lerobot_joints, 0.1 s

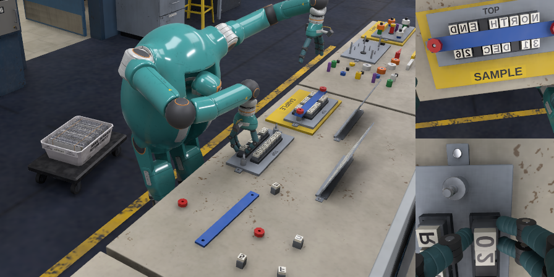R joints 88 37 -72 111 83 -90 -103, 374 -18 48, 0 0 -100, -97 -25 0, 21, tips 0 -19 145, 12 19 146, -12 19 147. L joints -25 93 62 106 -76 114 -73, 276 517 248, 1 0 -100, 3 -100 0, 126, tips 0 75 145, 12 -74 147, -12 -74 147. Torso joints 471. Base. Camera 1284 -1199 954, -58 63 -51, 72 70 4
{"right_j1.pos": 88.5, "right_j2.pos": 37.0, "right_j3.pos": -71.7, "right_j4.pos": 110.9, "right_j5.pos": 83.2, "right_j6.pos": -90.4, "right_j7.pos": -102.8, "right_grip.pos": 17, "right_thumb_x.pos": 0.0, "right_thumb_y.pos": -19.1, "right_thumb_z.pos": 145.4, "right_index_x.pos": 11.5, "right_index_y.pos": 19.4, "right_index_z.pos": 146.4, "right_middle_x.pos": -11.5, "right_middle_y.pos": 18.9, "right_middle_z.pos": 146.8, "left_j1.pos": -24.7, "left_j2.pos": 93.3, "left_j3.pos": 62.1, "left_j4.pos": 106.4, "left_j5.pos": -76.1, "left_j6.pos": 113.7, "left_j7.pos": -72.6, "left_grip.pos": 100, "left_thumb_x.pos": 0.0, "left_thumb_y.pos": 75.1, "left_thumb_z.pos": 145.4, "left_index_x.pos": 11.5, "left_index_y.pos": -74.1, "left_index_z.pos": 146.5, "left_middle_x.pos": -11.5, "left_middle_y.pos": -74.1, "left_middle_z.pos": 146.5, "t1.pos": 470.6, "forward.pos": 0.0, "left.pos": 0.0, "turn_left.pos": 0.0}

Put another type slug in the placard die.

{"right_j1.pos": 88.0, "right_j2.pos": 36.9, "right_j3.pos": -72.0, "right_j4.pos": 110.7, "right_j5.pos": 82.6, "right_j6.pos": -90.0, "right_j7.pos": -102.8, "right_grip.pos": 5, "right_thumb_x.pos": 0.0, "right_thumb_y.pos": -8.5, "right_thumb_z.pos": 142.0, "right_index_x.pos": 11.5, "right_index_y.pos": 12.7, "right_index_z.pos": 144.1, "right_middle_x.pos": -11.5, "right_middle_y.pos": 11.0, "right_middle_z.pos": 144.2, "left_j1.pos": -24.7, "left_j2.pos": 93.3, "left_j3.pos": 62.1, "left_j4.pos": 106.4, "left_j5.pos": -76.1, "left_j6.pos": 113.7, "left_j7.pos": -72.6, "left_grip.pos": 100, "left_thumb_x.pos": 0.0, "left_thumb_y.pos": 75.2, "left_thumb_z.pos": 145.4, "left_index_x.pos": 11.5, "left_index_y.pos": -74.1, "left_index_z.pos": 146.5, "left_middle_x.pos": -11.5, "left_middle_y.pos": -74.1, "left_middle_z.pos": 146.5, "t1.pos": 470.6, "forward.pos": 0.1, "left.pos": -0.1, "turn_left.pos": 0.0}
